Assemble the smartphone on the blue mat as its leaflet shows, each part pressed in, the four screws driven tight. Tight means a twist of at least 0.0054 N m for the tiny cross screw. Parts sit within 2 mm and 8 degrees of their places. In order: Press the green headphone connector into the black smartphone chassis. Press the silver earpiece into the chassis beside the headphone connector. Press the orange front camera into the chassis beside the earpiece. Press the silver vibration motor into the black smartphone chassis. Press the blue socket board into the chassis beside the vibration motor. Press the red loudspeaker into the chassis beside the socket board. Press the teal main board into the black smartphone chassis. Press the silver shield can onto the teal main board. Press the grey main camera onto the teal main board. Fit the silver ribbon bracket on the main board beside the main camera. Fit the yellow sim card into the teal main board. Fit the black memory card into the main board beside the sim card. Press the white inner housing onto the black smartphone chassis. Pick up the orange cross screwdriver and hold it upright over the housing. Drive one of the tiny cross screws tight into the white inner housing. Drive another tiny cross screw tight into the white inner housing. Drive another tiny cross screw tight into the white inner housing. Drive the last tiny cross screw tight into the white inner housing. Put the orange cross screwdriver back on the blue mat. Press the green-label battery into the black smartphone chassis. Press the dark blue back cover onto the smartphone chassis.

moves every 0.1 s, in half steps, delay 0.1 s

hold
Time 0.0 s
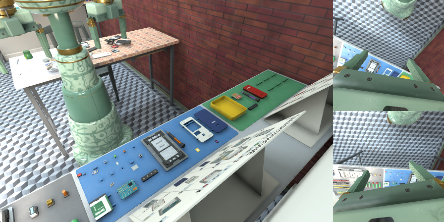C540 R397562379500600501560499580110e328485387 L445564423500600500560500580110e428517493

L500498500e508500502
Le522498505
R499498502 Le529496507
hold
hold
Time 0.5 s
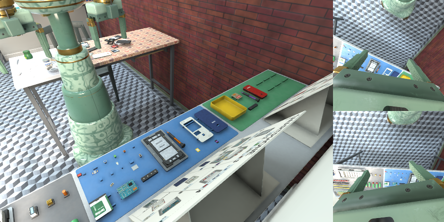C540 R397562379500600501560499580110e328485387 L445564423500600500560500580110e432516494

hold
hold
B501500500
B503501500
B506501499
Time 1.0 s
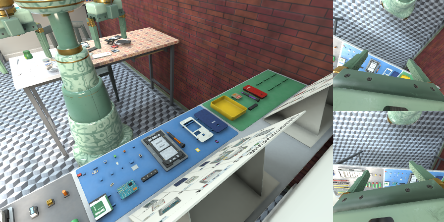C540 R397562378500600501560499580110e328485387 L445564423500600500560500580110e432516494

B508501499
B510502499
B512503498
B514503497
B516503498
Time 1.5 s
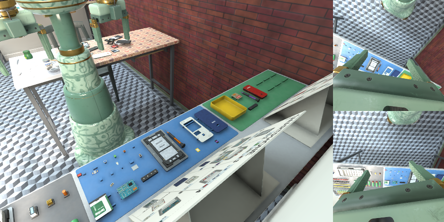C540 R401562375500600501560499580110e331485384 L449564419500600500560500580110e436516491

B518503498
B520503497
B521504497
B523505497
B524505496
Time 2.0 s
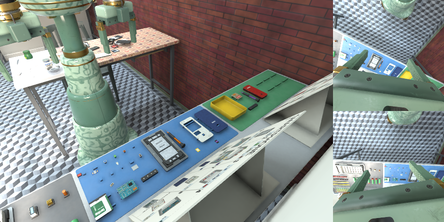C540 R408562368500600501561499579110e338485378 L456564411500600500561500579110e444516483

B525504496
R500500500 B526504497
B527505496
B528506496
B529506496
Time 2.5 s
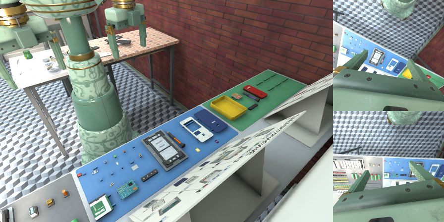C540 R417562358500600501562499578110e347485370 L466564401500600500562500578110e454516474

B529505496
B529505496
B529505496
B529505496
B528506496
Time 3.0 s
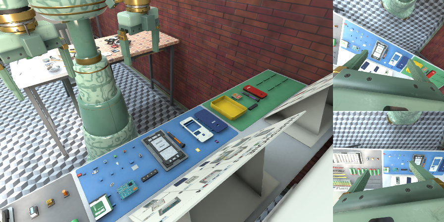C540 R427562347500600501563499577110e358485360 L477564389500600500563500578110e466516462

B528506496
B527505496
B526504496
B526504496
B524505497
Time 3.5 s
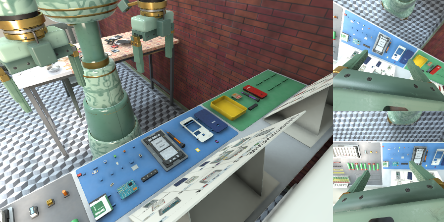C540 R436562337500600501564499576110e367485351 L487564378500600500564500577110e478516451

B523505497
B521504497
B520504497
B518503498
B516503498
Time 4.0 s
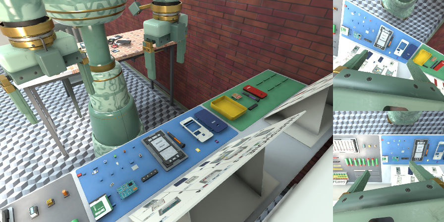C540 R444562329500600501565499576110e375485343 L495564370500600500565500576110e487516442

B514503498
B512502498
B510502498
B508502499
B506501499
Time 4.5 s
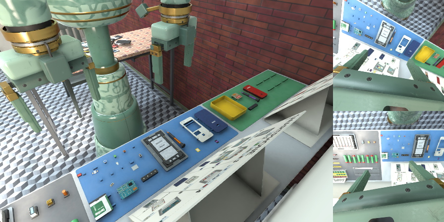C540 R448562324500600501566499575110e380485338 L500564364500600500566500575110e492516437

B504500500
hold
hold
hold
R499498502 L499498502
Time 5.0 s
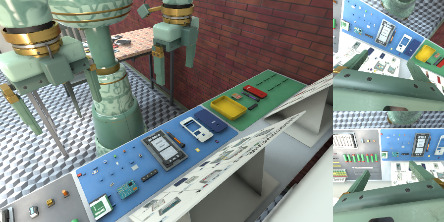C540 R449562323500600501566499575110e381485337 L500564363500600500566500575110e493516435

Re497504497 Le496510499
R500498500e495510494 L500498500e495520496
Re494514494 Le494528494
Re494516492 Le490530493
Re494518492 Le488532492
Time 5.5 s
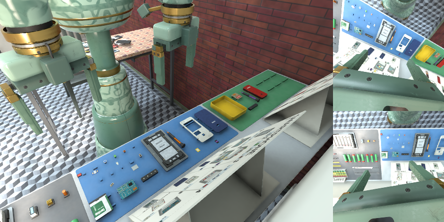C540 R449562323500600501566499575110e380487336 L500564364500600500566500575110e492520435

Re496518493 Le488530490
Re498514493 L500500500e488526492
R500500500e497512495 L500502500e490520493
R500500500 Le495512496
hold
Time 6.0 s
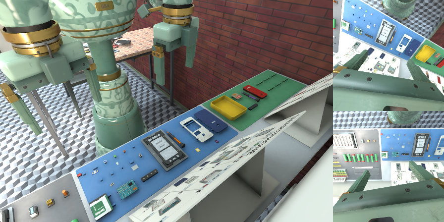C540 R449562323500600501566499575110e379491335 L500564363500600500566500575110e489527433

hold
hold
hold
R500516508500502500460 L506508502500508500460
R499534518500504500460 L513518504500516500460
R500550527500506500460 L521528506500526500460
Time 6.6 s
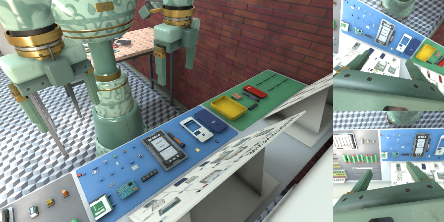C540 R449564324500600501567499575080e379492335 L501565364500600500569500573086e490528433

R502564534500506500460 L527538508500534500460
R502578540498508499460 L533548510500542500460
R501586544498508499484 L536554511500548500488
R500590546500508500500 L541558510499550502500
R500592546500510500500 L541558510498552501500
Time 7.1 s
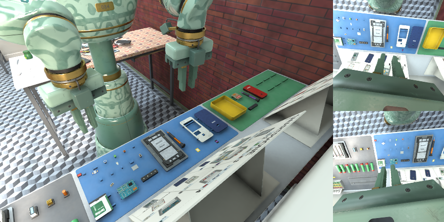C540 R449584334500600501572500570013e381502339 L509578366500600501590500543020e500528437

R500592546498510499500 L541558510498552499500
R500592548499510498500 L541560510500552500500
R500590546499510498500 L541560510500554500500
R501586544498508499500 L539560510498554501500
R501576538500506500500 L539558510498552501500
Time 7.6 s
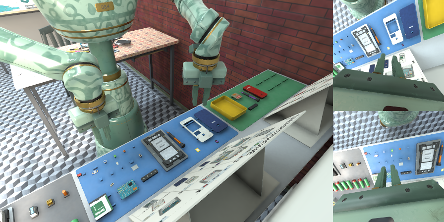C540 R450609346500600500578500563013e386516348 L521594368500600501600500495020e509525438

R501562532500506500500 L539558510500552500500
R500540521 L535554509498548499500
R500522513499502498500 L529550507498544499500
R500514508 L524540505500536500500
R498510506500502500500 L511520504500520500500e474450440
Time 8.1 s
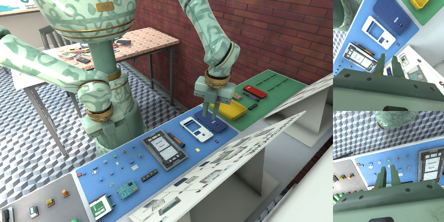C540 R450622353500600500580500560013e391523356 L531609371500600500588500452020e510519431

R499506502 Le489480476
R501502502
hold
hold
hold
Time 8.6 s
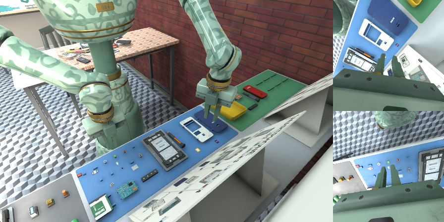C540 R450623354500600500581500559013e392524357 L532611371500600500585500448020e506512423

hold
hold
Le491488487
Le488480478
Le489484480
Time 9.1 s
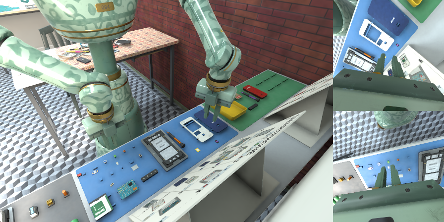C540 R450623354500600500581500559013e392524357 L532611371500600500585500448020e506512422

L499500498e495494490
Le499500496
hold
hold
L498500499
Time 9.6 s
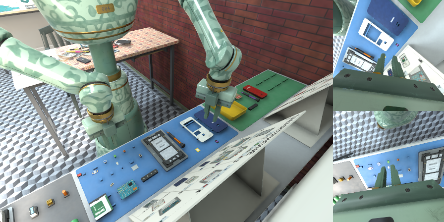C540 R450623354500600500581500559013e391525356 L532611371500600500585500448020e504510419

L501498498
L514494496497498497500
L531486487494496492500
L544476478493496488500e523512520
L551472476492494485500e533518529
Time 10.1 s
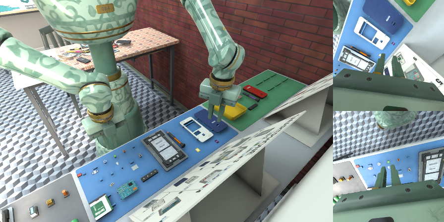C540 R450623353500600500581500559013e391525356 L537609369504600498586495449020e506510420

L546474479490496484500e538516535
L531480487491498489500e544516541
L515488500492498493500e552514549
L494502519494496498500e556512557
L473518546499496504500e557510559
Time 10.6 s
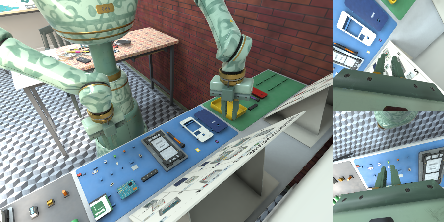C540 R450623353500600500581500559013e391525356 L545604365514599490587483453020e517514430

L457534573505496510500e551506559
L449540591512496514500e544502555
L446540601516496515500e537500549
L450534595515496513500e531500543
L471516560507492511500e522496530
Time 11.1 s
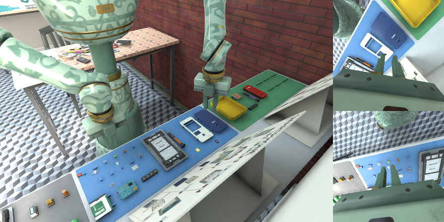C540 R450623354500600500581500559013e391525356 L532614388505600500589495456020e530515445

L493500517499490510500e514494515
L504492495e505496504
L504496495498498501500e502498501
hold
hold
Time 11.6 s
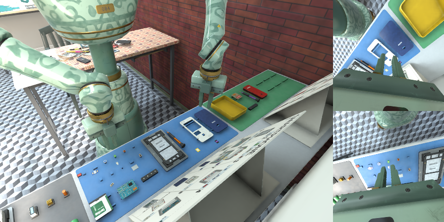C540 R450623353500600500581500559013e391525356 L530614392500600500592500460020e533514449

hold
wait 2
L501498498
hold
L500498500
hold
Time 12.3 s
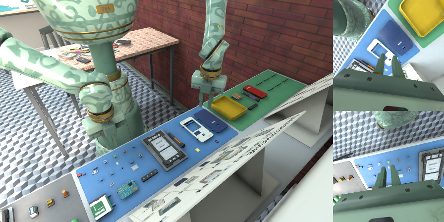C540 R450623354500600500581500559013e391525356 L531614392500600500592500460020e533514449

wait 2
L499498502
R500498500e499500491 Le505504504
Re495502488 L500498500
Re493508489 Le510508503
Re490510491 Le511508504
Re491512489 Le513510506
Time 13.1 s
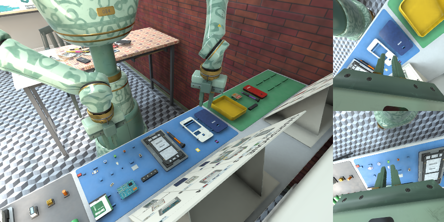C540 R450623353500600500581500559013e391526354 L531614392500600500592500460020e535515450

R499498502e490514486 Le515510507
Re488516486 Le517512507
Re488520484 L500498500e519514508
R500498500e488520484 Le519516508
Re489522482 Le519518508
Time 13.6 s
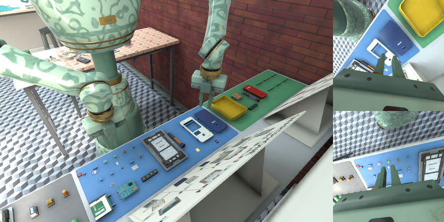C540 R450623354500600500581500559013e388530351 L531614392500600500592500460020e539518452

Re489522482 Le519518508
Re491524483 L499498502e519518508
Re491524483 Le519518508
Re491524483 Le519520508
Re493524483 Le517520505
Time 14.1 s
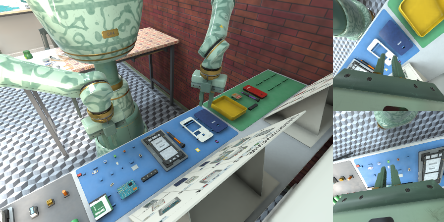C540 R450623354500600500581500559013e385536346 L531614392500600500592500460020e544523454

R500500500e493524483 Le517520505
Re495524484 Le515520505
Re495524484 Le515520505
Re495524484 Le515520505
Re497524482 Le515522505
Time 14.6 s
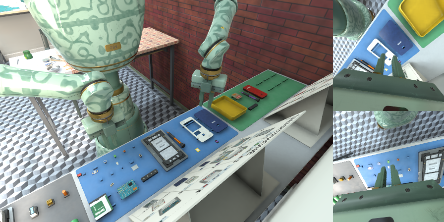C540 R450623353500600500581500559013e382543342 L531614392500600500592500460020e549529456

Re497524482 Le516522503
Re497524482 Le514522502
Re499524483 Le514520502
Re499524483 Le514520502
Re501524484 Le514522502
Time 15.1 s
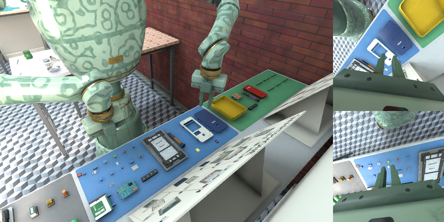C540 R450623353500600500580500559013e381549337 L531614392500600500592500460020e553534457

R502500501500500500500e501522484 Le512522502
Re501522484 L500500500500502500500e513520500
R499502502e502518486 Le511516499
Re502516488 Le509514499
Re503512490 Le507512498
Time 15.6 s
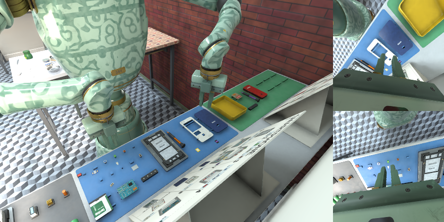C540 R450623354500600500580500559013e381555332 L531614392500600500591500460020e556540457

L498502501
R500500500e502508494 Le504508499
Re502508494
hold
hold
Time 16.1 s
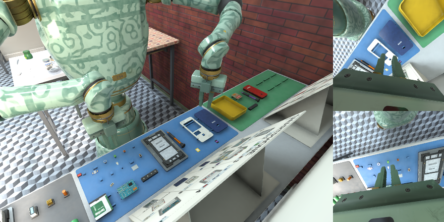C540 R450623354500600500580500559013e382558330 L530614392500600500592500460020e558542457

hold
hold
hold
R500518500
R499534498500502500500
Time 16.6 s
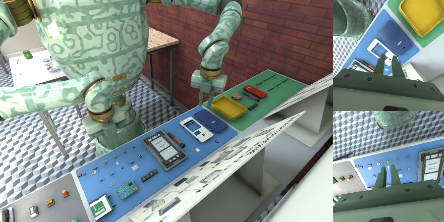C540 R450623353500600500580500559013e382558330 L531614392500600500592500460020e558542457

R499540498
R498540499
R498532499
R500520500
R500510500
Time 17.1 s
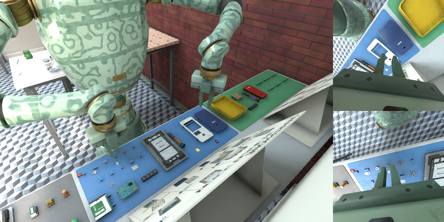C540 R450632353500600500581500559013e382563333 L531614392500600500592500460020e558542457

R499504502
hold
R500500500
R500500500
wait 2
R500504500498500499500
R501508498
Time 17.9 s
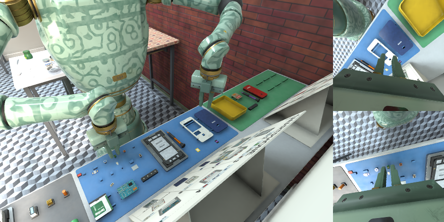C540 R450634353500600500581500559013e382564333 L531614392500600500592500460020e558542457

R501510498
R501508498
R498506499
R498506501
hold
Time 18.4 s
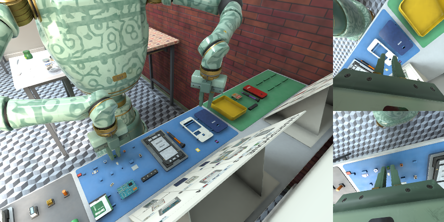C540 R450636353500600500581500559013e382565334 L531614392500600500592500460020e558542457

hold
R500498500500500500495
hold
hold
R500500500500500500497
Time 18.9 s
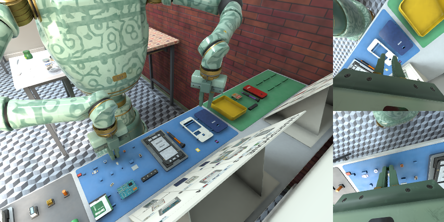C540 R450637353500600500581500559007e382565334 L531614392500600500592500460020e558542457

hold
hold
R506480502
R518464501
R548470500
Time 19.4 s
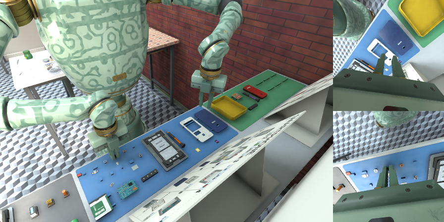C540 R451635353500600500581500559006e382564334 L530614392500600500592500460020e558542457

R577488501
R594496500
R601498499
R603498498
R602498500
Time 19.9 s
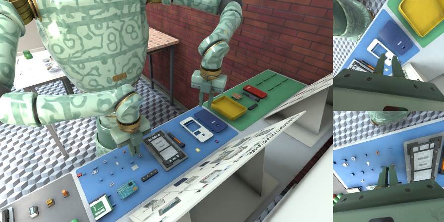C540 R471632352499600500581501559006e402564335 L531614392500600500592500460020e558542457

R602498500
R601498499
R588498500
R571498499
R546504500
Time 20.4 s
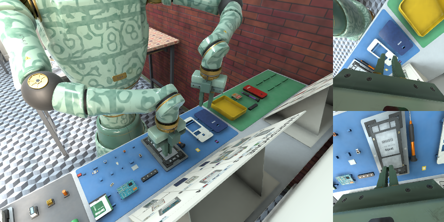C540 R497631352499600500581501559006e426563346 L531614392500600500592500460020e558542457

R523510499
R509510499
hold
R500500500
hold
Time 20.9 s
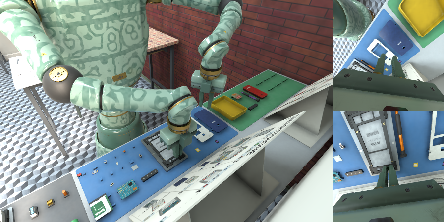C540 R504633352500600500581500559006e433562352 L531614392500600500592500460020e558542457

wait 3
R500502500
R502504499
R502504499
R502504501
hold
R499502502
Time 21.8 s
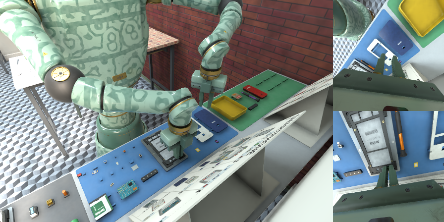C540 R505634352500600500581500559006e434563352 L531614392500600500592500460020e558542457

hold
hold
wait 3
R498500501
hold
hold
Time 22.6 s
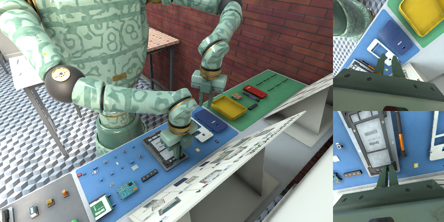C540 R504635352500600500581500559006e434563353 L531614392500600500592500460020e558542457

hold
R500498500500498500510
R500498500500498500505
hold
hold
hold
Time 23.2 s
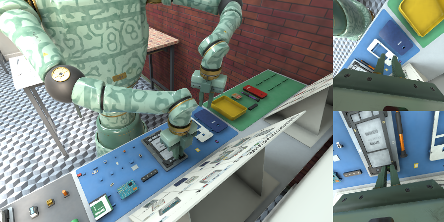C540 R505635352500600500580500559011e434563353 L531614392500600500592500460020e558542457

R498494499
R495492503500500500489
R491494508
R491500508
R494504505
R498506501
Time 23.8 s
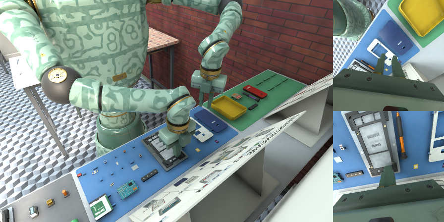C540 R503634353500600500580500559000e432563351 L531614392500600500592500460020e558542457

R500506500
R500504500
hold
hold
hold
R490486497
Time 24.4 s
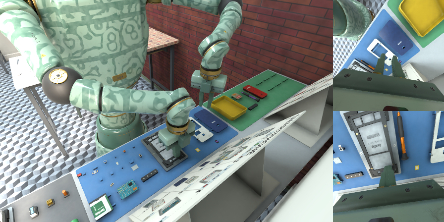C540 R503635353500600500580500559000e432564352 L531614392500600500592500460020e558542457

R480472492500500500518
R460478479500494500500
R440492469500486500500
R424498462500480500500
R415500457502480501500
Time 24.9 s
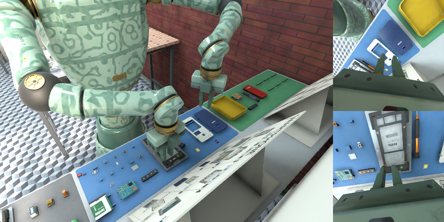C540 R493631348501600499576500565018e423563344 L531614392500600500592500460020e558542457

R411500456501480502500
R411500456499480502500
R411500456500482500500
R411500456502482501500
R413500457501482502500
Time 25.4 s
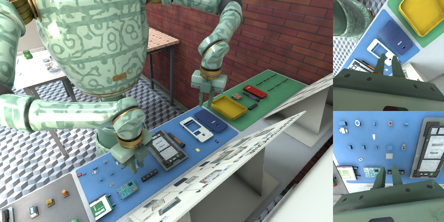C540 R469631336501600499563500577018e400563334 L531614392500600500592500460020e558542457

R419502458499482502500
R439508469499486502500
R460514481499492502500
R481518492500496500500
R493518496
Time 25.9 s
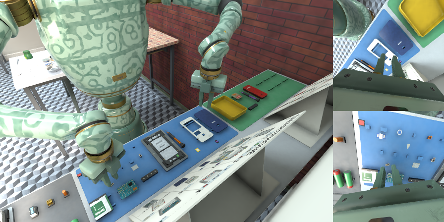C540 R453633328500600499553500585018e383561332 L530614392500600500592500460020e558542457

R498512499
R499506502
hold
hold
R500498500
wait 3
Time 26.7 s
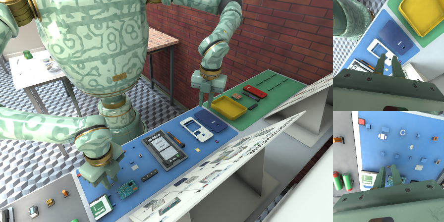C540 R453636327501600500553500585018e382563333 L531614392500600500592500460020e558542457

R500502500
R502506501
R502508501
R500506500
R500506500
R500506500
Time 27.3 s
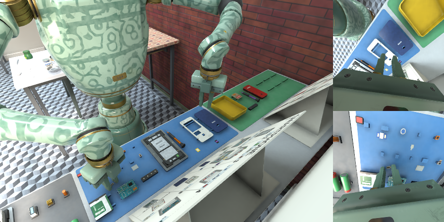C540 R453637327501600500553500585018e383563333 L531614392500600500592500460020e558542457

R499504502
R499504502502500501500
R499504502
R500498500500500500500
hold
